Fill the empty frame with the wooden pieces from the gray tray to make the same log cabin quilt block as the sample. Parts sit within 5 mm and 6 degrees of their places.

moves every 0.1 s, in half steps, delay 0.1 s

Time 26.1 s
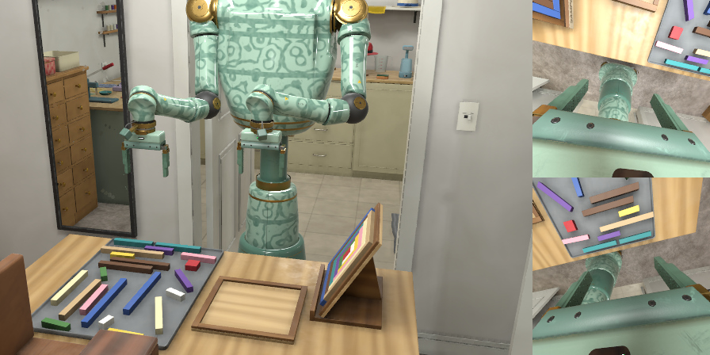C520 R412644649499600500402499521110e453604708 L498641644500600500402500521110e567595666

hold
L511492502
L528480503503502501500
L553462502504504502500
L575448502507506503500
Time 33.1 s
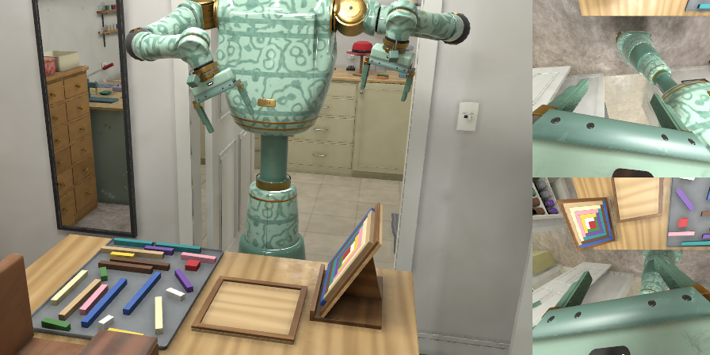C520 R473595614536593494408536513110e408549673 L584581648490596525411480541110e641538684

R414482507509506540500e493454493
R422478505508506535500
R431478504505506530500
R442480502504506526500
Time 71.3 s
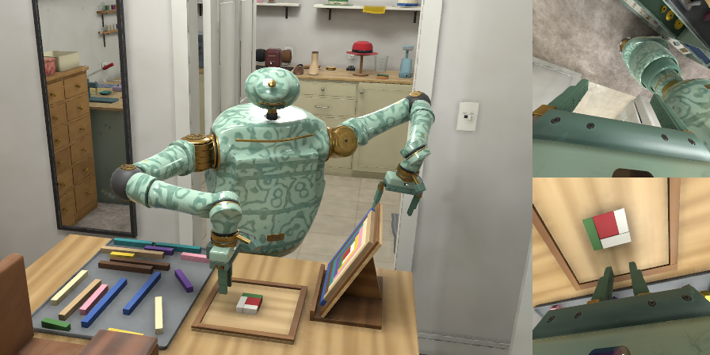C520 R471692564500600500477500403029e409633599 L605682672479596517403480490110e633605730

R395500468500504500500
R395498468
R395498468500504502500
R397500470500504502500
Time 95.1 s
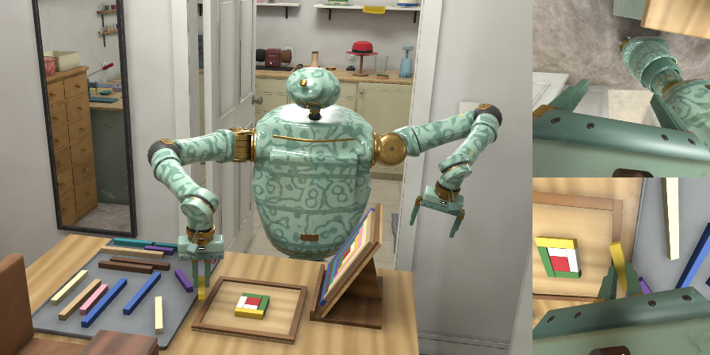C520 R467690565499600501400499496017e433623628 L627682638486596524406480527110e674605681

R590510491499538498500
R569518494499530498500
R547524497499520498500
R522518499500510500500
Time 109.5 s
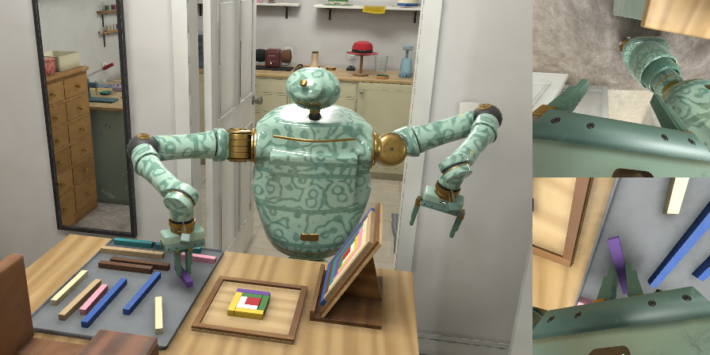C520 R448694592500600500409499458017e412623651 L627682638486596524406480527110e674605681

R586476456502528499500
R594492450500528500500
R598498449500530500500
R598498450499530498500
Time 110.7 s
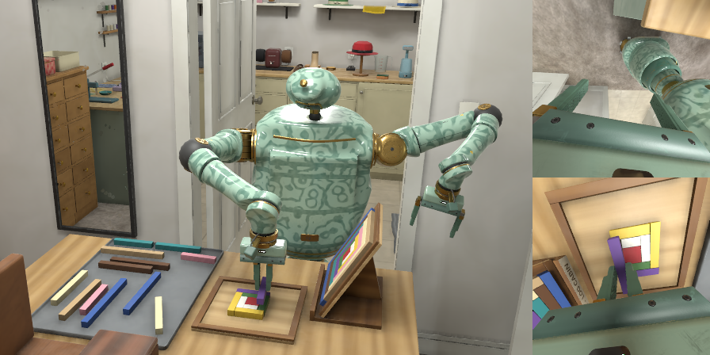C520 R503691564500600501401500515017e456619616 L627682638486596524406480527110e674605681

R510512493
hold
hold
hold
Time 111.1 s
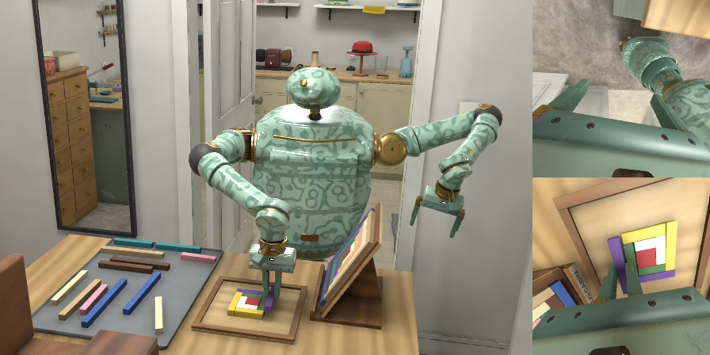C520 R506694562500600500402500519017e461621615 L627682638486596524406480527110e674605681

R498508501
R498516501
R498520501499500498500
R498520501
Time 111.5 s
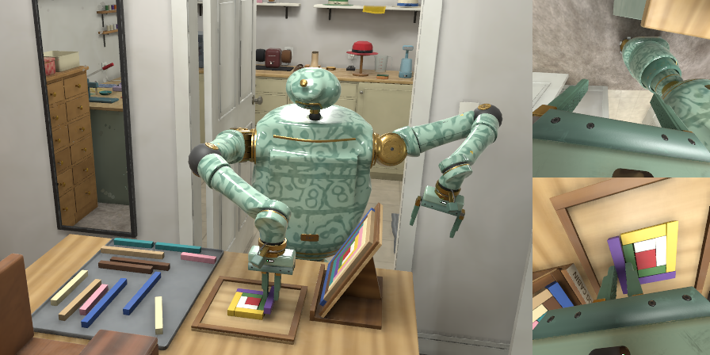C520 R506696562500600501402500519017e461622614 L627682638486596524406480527110e674605681

R496516502
R496508502
hold
hold
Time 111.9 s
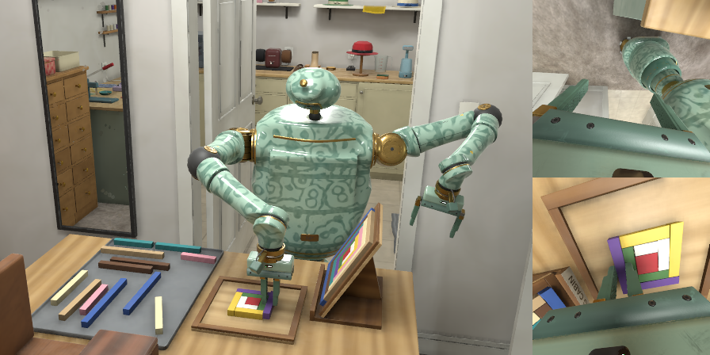C520 R505699562501600500402501519017e460624614 L627682638486596524406480527110e674605681

hold
R499500503500500500512
hold
hold
R500500500
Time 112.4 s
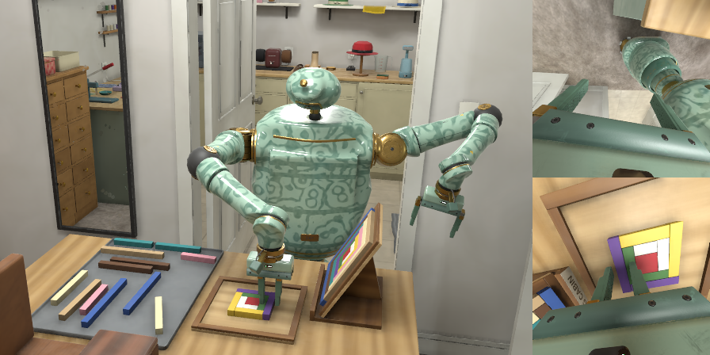C520 R505699562501600500402501519029e460624614 L627682638486596524406480527110e674605681

R500496500
R495480504500494500500
R490464513500488500500
R475464533500476500500
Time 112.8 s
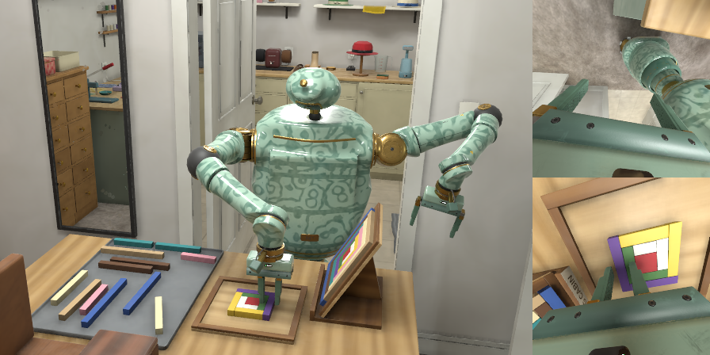C520 R505697562501600500401501517029e458622615 L627682638486596524406480527110e674605681

R462474552500466500500
R452486560500462500500
R450492561503462501500
R450496561503462501500
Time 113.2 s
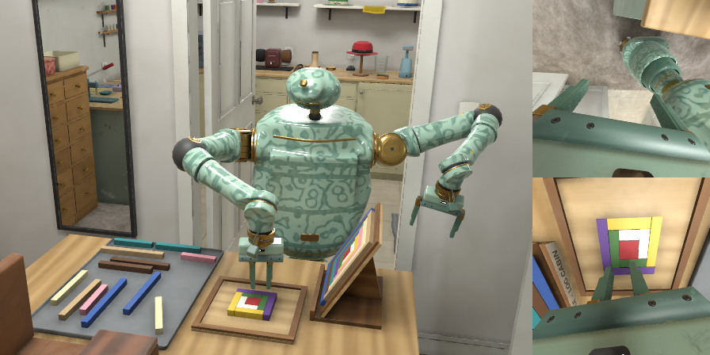C520 R497692572501600500400501493029e444619621 L627682638486596524406480527110e674605681

R451498563502462499500
R451500563500462500500
R451500563501462502500
R451500563503462501500
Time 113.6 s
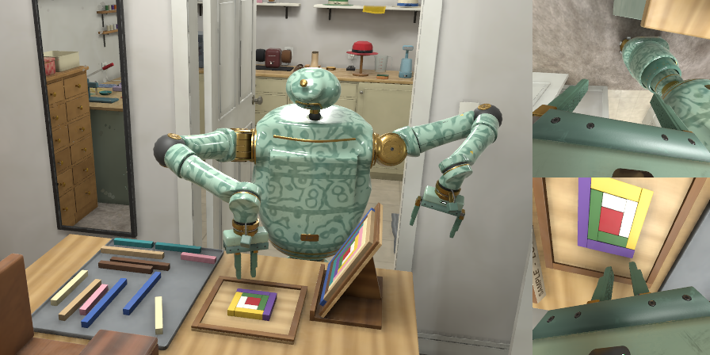C520 R487692585500600499406500466029e431619630 L627682638486596524406480527110e674605681

R450500561503462501500
R448500562500460500500
R451500563500460500500
R451500563501462502500
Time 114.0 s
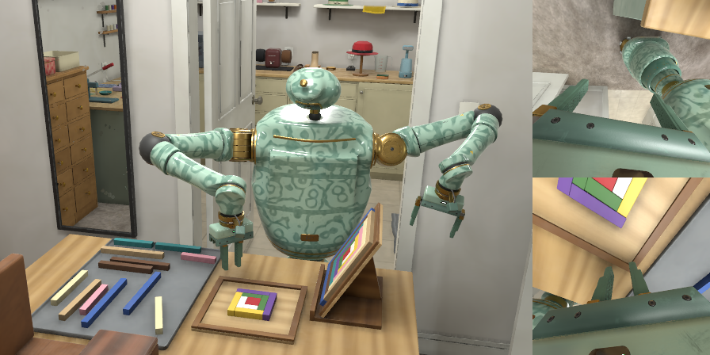C520 R477692598500600499419500442029e419622642 L627682638486596524406480527110e674605681

R450500561503462501500
R450500561503462501500
R451500563501462502500
R450500561501462502500
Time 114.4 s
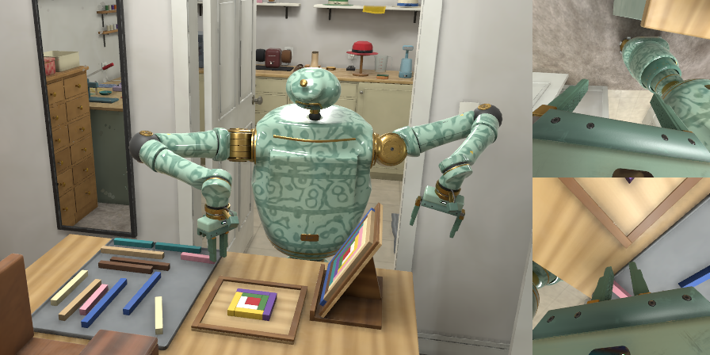C520 R467692610500600500438500422029e410625656 L627682638486596524406480527110e674605681

R450502561500460500500
R451506563502460499500
R454512559503462501500
R467528540501470502500
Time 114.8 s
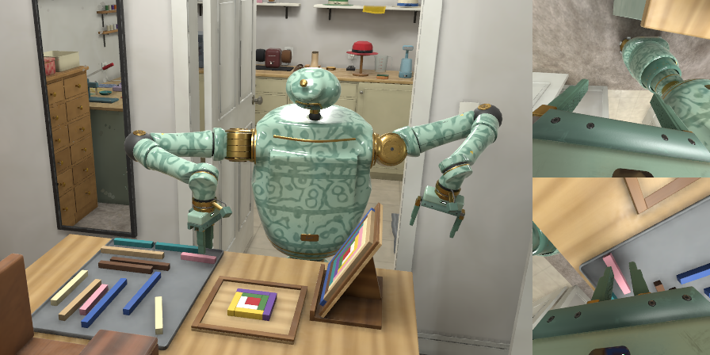C520 R457693623500600500462500407029e403630674 L627682638486596524406480527110e674605681

R482540523501476502500
R493538510
R497526503500494500500
R500512500
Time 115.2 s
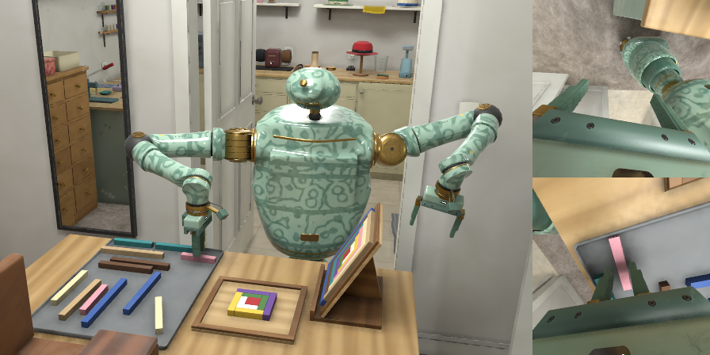C520 R453700627499600500476500403029e403632677 L627682638486596524406480527110e674605681

R500504500
hold
hold
hold
R501498502500502500481
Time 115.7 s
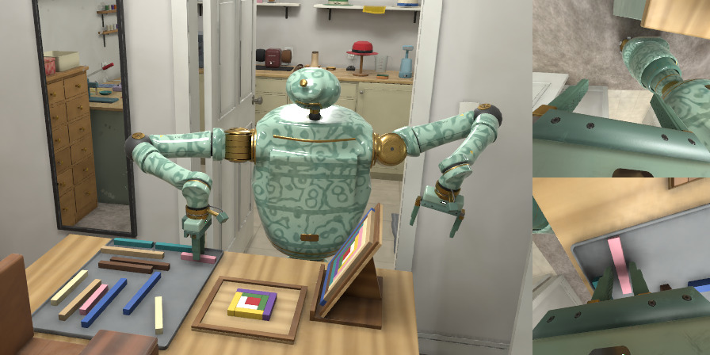C520 R453701627499600500476500403029e403632677 L627682638486596524406480527110e674605681

hold
R500500500500500500500
hold
R498500501500500500493
R498486501
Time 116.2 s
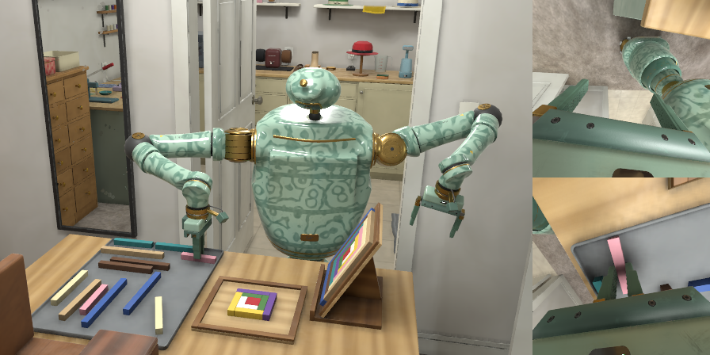C520 R453701627499600500476500403017e403632677 L627682638486596524406480527110e674605681

R500468500
R508452483
R521446458e512470447
R533458431
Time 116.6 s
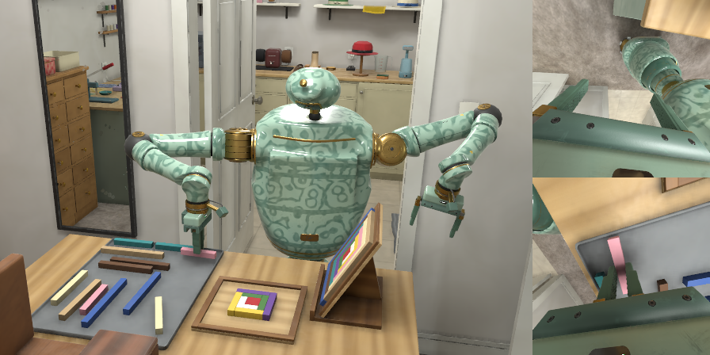C520 R454694625500600500476500403017e404629673 L627681638486596524406480527110e674605681

R540476413500498500500
R545492408
R548498405
R548500405497498499500
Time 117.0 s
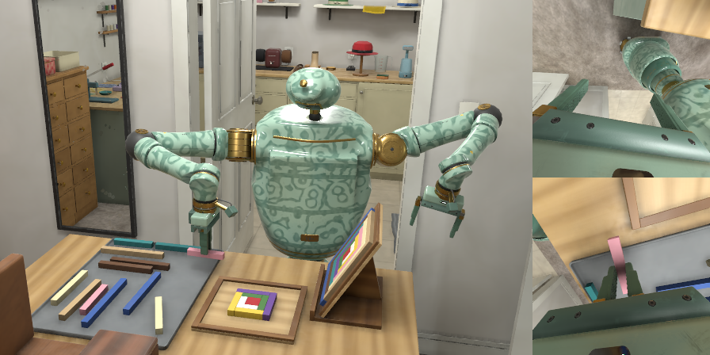C520 R463689607499600501476501403017e412624653 L627682638487596524406480527110e674605681

R547500403
R547500403497498499500
R547500403
R547500403498498501500
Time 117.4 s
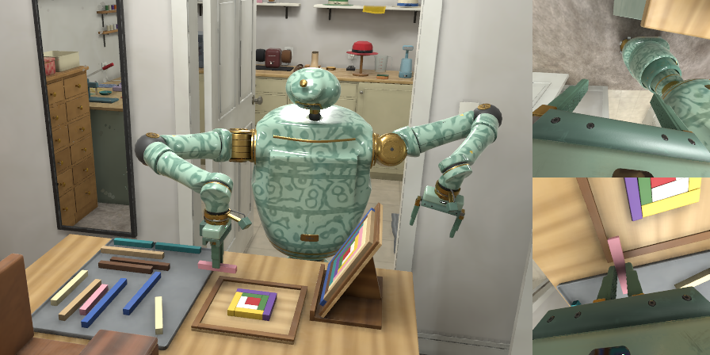C520 R472689587500600501478501402017e424623636 L627682638487596524406480527110e674605681

R547500403498498501500
R547502403
R545502404497498499500
R544504406e591514449
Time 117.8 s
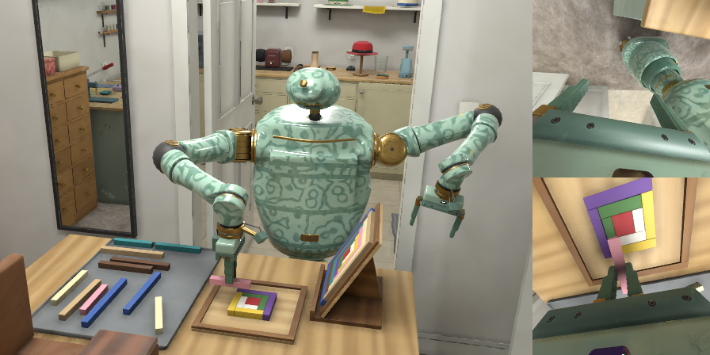C520 R482689567499600502479501402017e442625622 L627682638487596524406480527110e674605681

R543510409e603520451
R535518426496498500500e589526463
R522526451
R508522474
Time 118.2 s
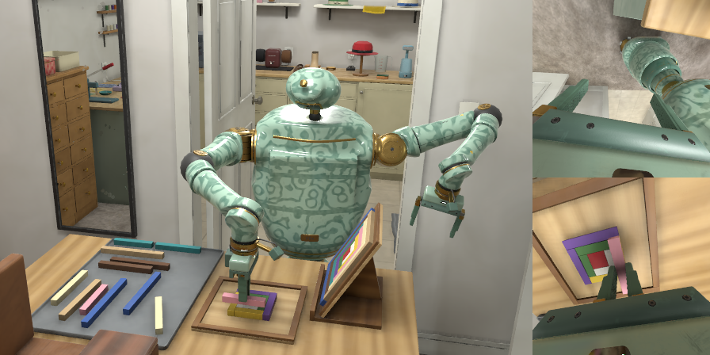C520 R491692550500600501480501402017e460630614 L627682638486596524406480527110e674605681

R500512491498500501500
hold
hold
hold
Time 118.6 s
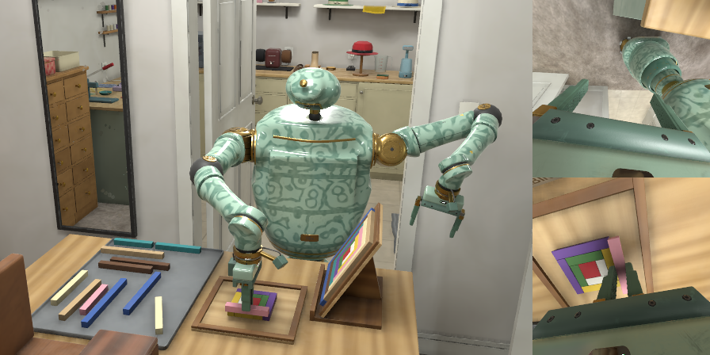C520 R491694548500600500480500402017e462631614 L627682638486596524406480527110e674605681

hold
R500508500
R501516502
R501522502499500503500
R500520500
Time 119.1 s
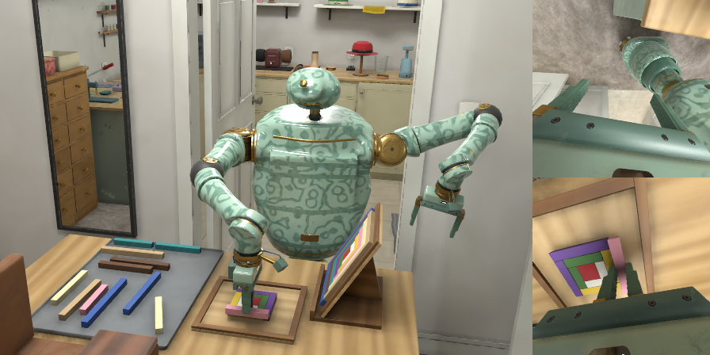C520 R491697548499600500480500402017e462632613 L627682638486596524406480527110e674605681

R501516502500500500500
R500508504
R500502504
hold
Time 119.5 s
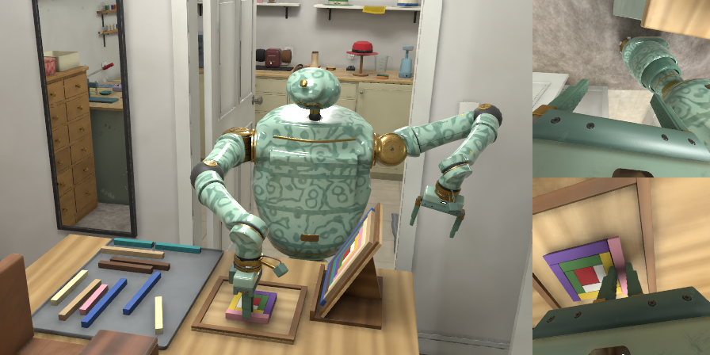C520 R491699549499600500480500402017e462634614 L627682638486596524406480527110e674605681

hold
hold
R501500502500500500510
R501500502500500500507
hold
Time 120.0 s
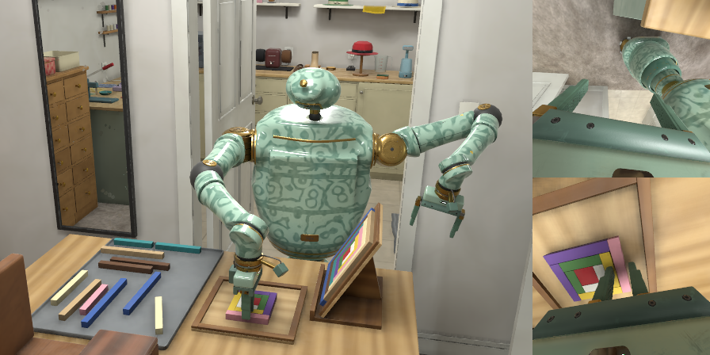C520 R492699549499600500480500402023e462633614 L627682638486596524406480527110e674605681

hold
R496494500
R490476502500506500500
R478462505500514500500
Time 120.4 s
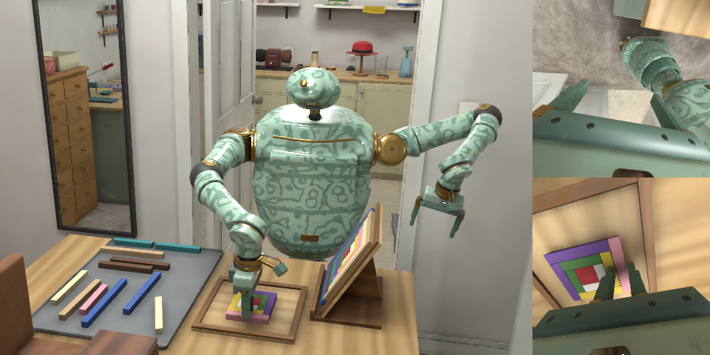C520 R491698549499600500479500402024e461632614 L627682638486596524406480527110e674605681

R451464513500526500500
R424476520500536500500
R410488524500540500500e428480529
R407494523500540500500e433482531
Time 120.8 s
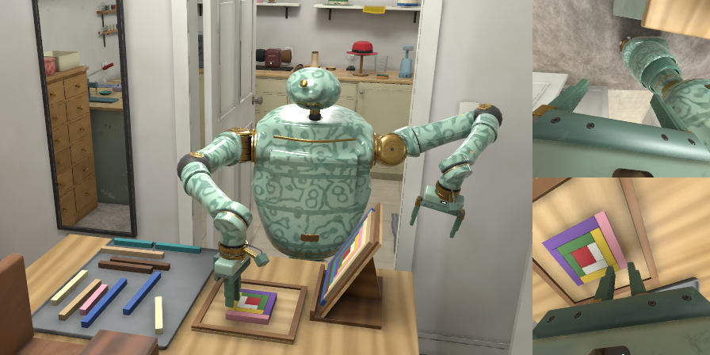C520 R477692552499600500457499410024e449628618 L627682638486596524406480527110e674605681

R410498524500540500500e439488531
R412498523500540500500e444492531
R410500524500538500500
R409500522500540500500
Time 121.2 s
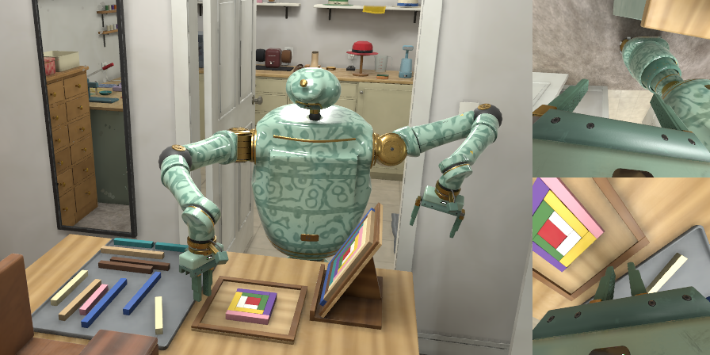C520 R459692557499600500433499425024e436626625 L627682638486596524406480527110e674605681

R409498522500540500500
R410498524500540500500
R410498524500540500500
R410498524500540500500
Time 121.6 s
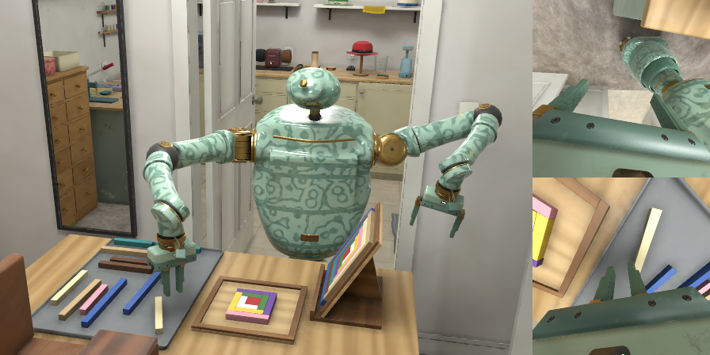C520 R440692562499600500415499448024e427626632 L627682638486596524406480527110e674605681

R409500522500540500500
R409500522500540500500e476494526
R410500524500540500500
R409496522500538500500
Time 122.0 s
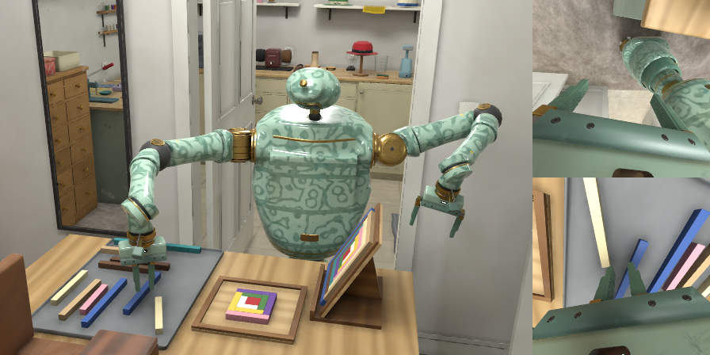C520 R421692566500600500403500474024e422625638 L627682638486596524406480527110e674605681

R410500524501538502500
R409502522501540502500
R409506522500540500500
R417512521498538501500
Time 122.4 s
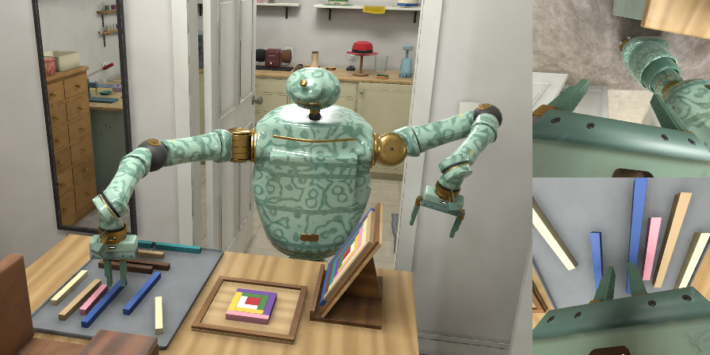C520 R402693571500600500400500503024e419628641 L627682638486596524406480527110e674605681

R437522516498530501500
R461524511499520503500
R483516505
hold
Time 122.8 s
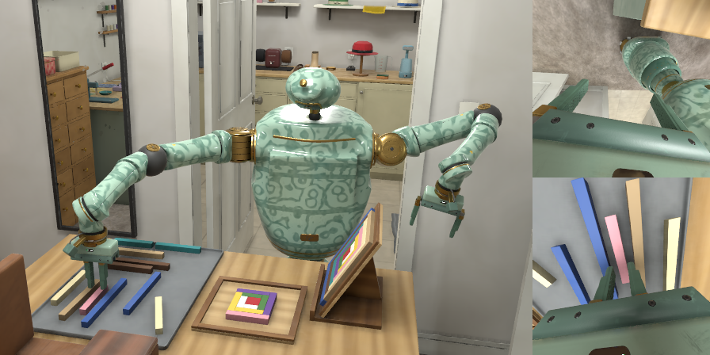C520 R393697574499600500402499518024e419631640 L627682638486596524406480527110e674605681

R500500500500500500500
R500498500
hold
R500500500
R503508501
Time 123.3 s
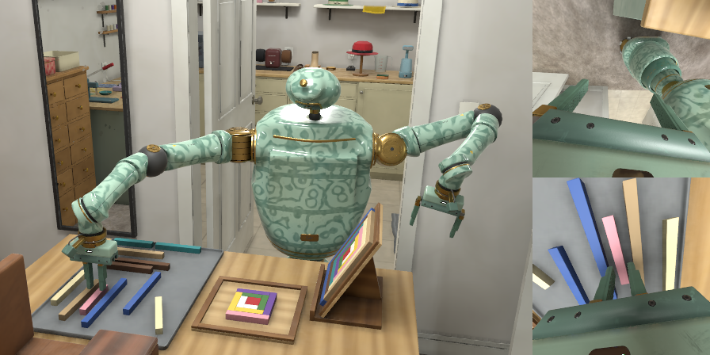C520 R393697574499600500402499519024e420631640 L627682638486596524406480527110e674605681

R503516501501500497500
R502520499
R502518499
hold
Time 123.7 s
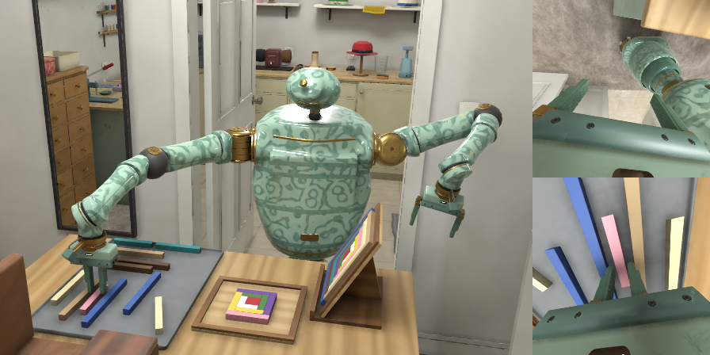C520 R393700573501600501402500519024e421633639 L627682638486596524406480527110e674605681

hold
hold
hold
R498500501500498500486
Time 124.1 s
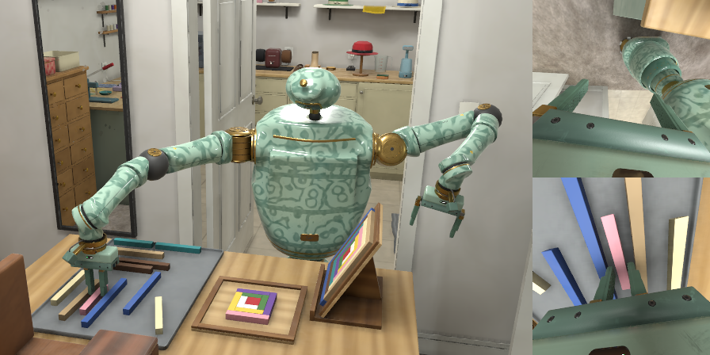C520 R393701573500600500402500519024e420633639 L627682638486596524406480527110e674605681

hold
R500498500500500500500
hold
R500492500500500500493
R501472502
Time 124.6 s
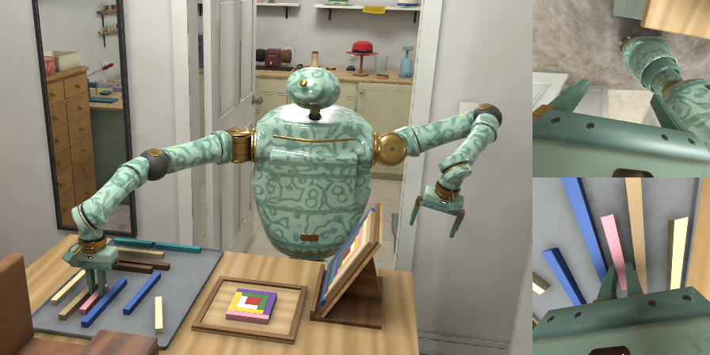C520 R393701573500600500402500518017e421633639 L627682638486596524406480527110e674605681

R512452501
R546444500e485458520
R580452498e485456522
R604470498e490464517
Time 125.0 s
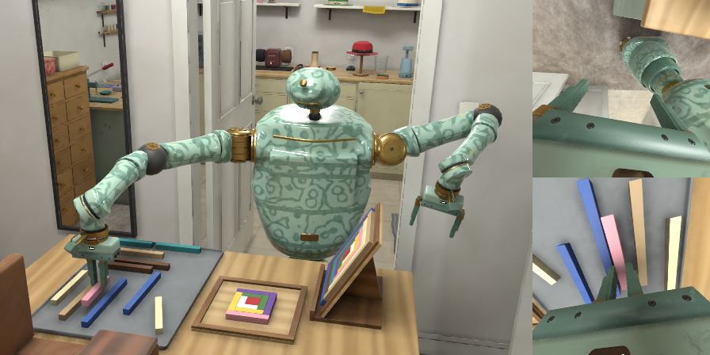C520 R399692573500600500402500518017e418626643 L627682638486596524406480527110e674605681

R615488498
R619498498501502497500
R619500498
R618500496
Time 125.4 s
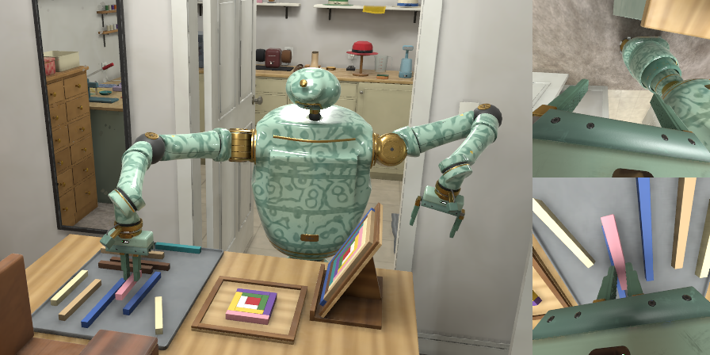C520 R422689572500600500402500519017e418622643 L627682638486596524406480527110e674605681

R620500495
R618500496e531482467
R617500497
R617498497
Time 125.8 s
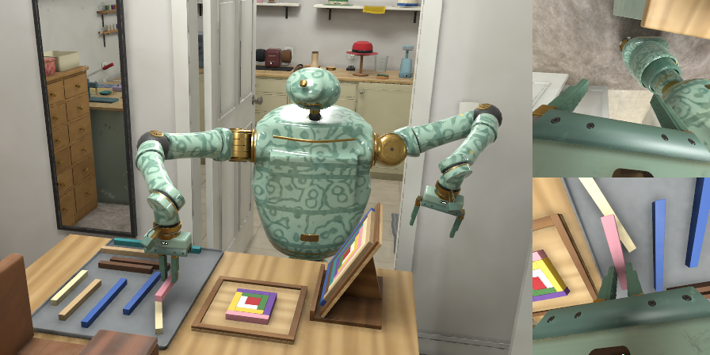C520 R447689571500600500402500519017e424619637 L627682638486596524406480527110e674605681

R617500497502502499500
R615506498
R604512498
R575520498
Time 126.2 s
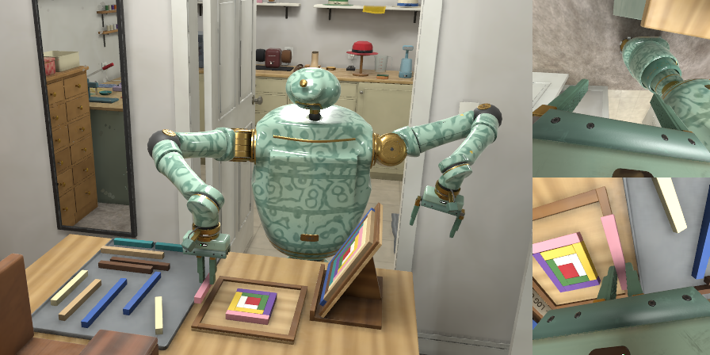C520 R468690570500600501402500520017e432617630 L627682638486596524406480527110e674605681

R548524499
R520516500
hold
hold
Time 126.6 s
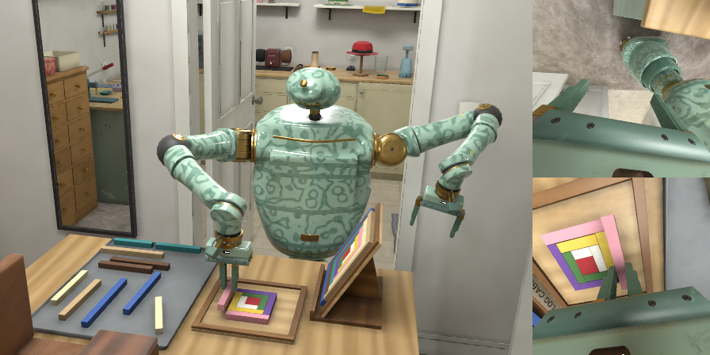C520 R479694570500600501402500520017e438619625 L627682638486596524406480527110e674605681

hold
R500508500498498501500
R500516500497498499500
R499522503
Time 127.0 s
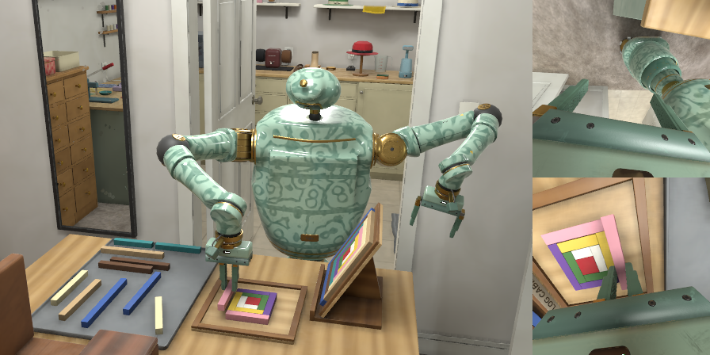C520 R479695570500600500402500519017e438619625 L627682638486596524406480527110e674605681

R499520503
R501516502
R504508498
hold
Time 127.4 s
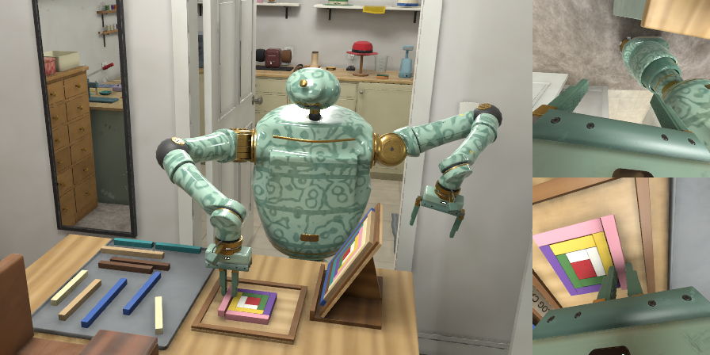C520 R479699570501600500402501519017e438622625 L627682638486596524406480527110e674605681

hold
hold
R501498502500500500512
hold
hold
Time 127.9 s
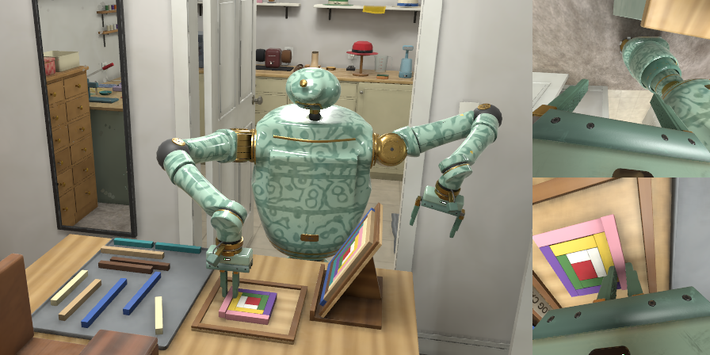C520 R480699570501600500402501519029e438621625 L627682638486596524406480527110e674605681

R500500500
R497490503500498500500e499488503
R492470508500492500500
R475460524500482500500
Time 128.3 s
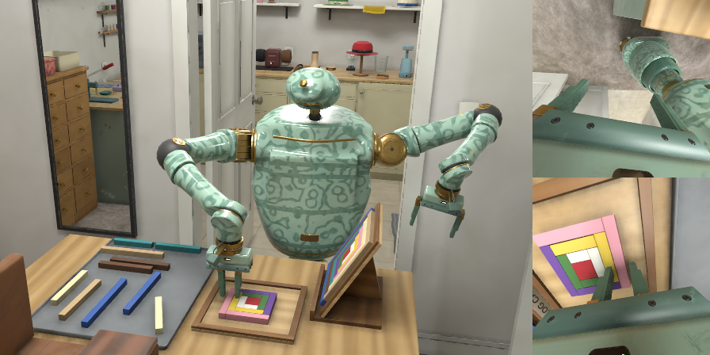C520 R480698570501600500402501518029e437619625 L627682638486596524406480527110e674605681

R452466549500472500500
R432480569500464500500
R426490576500460500500
R424498577501458502500
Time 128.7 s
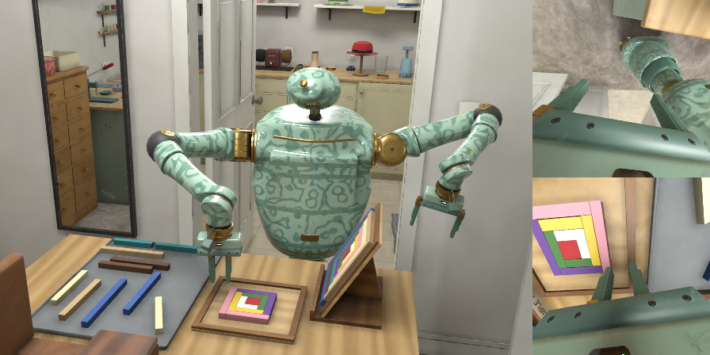C520 R471692579501600499400501500029e428618634 L627682638486596524406480527110e674605681

R426500576501460502500
R424500577503460501500
R424500577503460501500
R424500577503458501500
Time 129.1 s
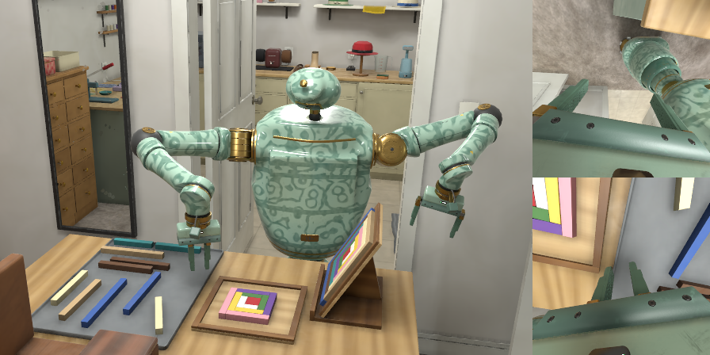C520 R454692596501600499405500468029e410622656 L627682638486596524406480527110e674605681

R424500577501458502500
R424500577500460500500
R424500577502460499500
R424500577503460501500
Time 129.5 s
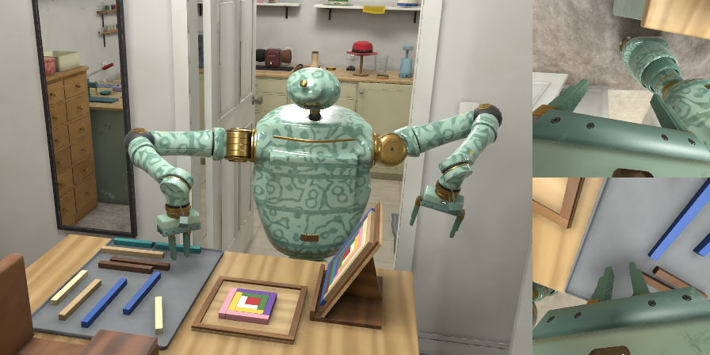C520 R438692612501600499419500442029e403629678 L627682638486596524406480527110e674605681

R424500577501460502500
R424500577501460502500
R424500577501460502500e510544598
R423502578501458502500e518548590
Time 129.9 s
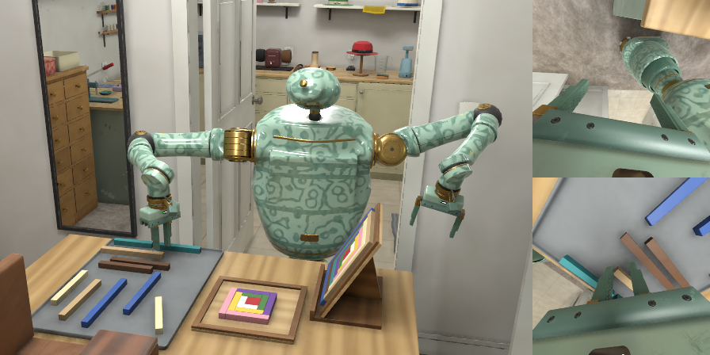C520 R423692627500600500438500421029e403638700 L627682638486596524406480527110e674605681

R424502577501458502500e523546588
R424502577501460502500e527542578
R424506577502460504500e530540570
R434518564502464504500e529538555
